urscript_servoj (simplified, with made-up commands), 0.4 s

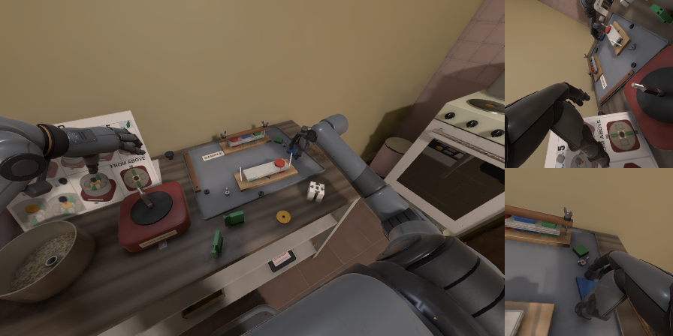R joints 8 51 4 99 49 -69 36, 592 -456 21, 8 32 -95, 92 -38 -5, 32, tips 17 13 123, 27 80 125, 6 43 74, -13 40 66. L joints 39 60 -21 123 67 -67 -25, 600 158 196, 51 10 -86, -31 95 -8, 96, tips 17 13 122, 29 -106 123, 6 -107 125, -18 -107 121. Torso joints 590. Base. Camera 125 -34 508, 65 -29 -70, -41 -91 0
right: servoj([0.1416, 0.8902, 0.0780, 1.7298, 0.8603, -1.2027, 0.6333])
right: rq_move(170)
right: set_thumb([0.017, 0.013, 0.123])
right: set_index([0.027, 0.080, 0.125])
right: set_middle([0.006, 0.043, 0.074])
right: set_ring([-0.013, 0.040, 0.066])
left: servoj([0.6745, 1.0433, -0.3709, 2.1393, 1.1747, -1.1750, -0.4390])
left: rq_move(0)
left: set_thumb([0.017, 0.013, 0.122])
left: set_index([0.029, -0.106, 0.123])
left: set_middle([0.006, -0.107, 0.125])
left: set_ring([-0.018, -0.107, 0.121])
set_torso([0.590])
set_base([0.000, 0.000, 0.0000])

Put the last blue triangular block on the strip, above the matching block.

right: servoj([0.1413, 0.8895, 0.0775, 1.7290, 0.8589, -1.2006, 0.6326])
right: rq_move(190)
right: set_thumb([0.017, 0.018, 0.123])
right: set_index([0.026, 0.075, 0.125])
right: set_ring([-0.013, 0.041, 0.066])
left: set_index([0.029, -0.106, 0.124])
set_base([0.000, 0.000, 0.0001])
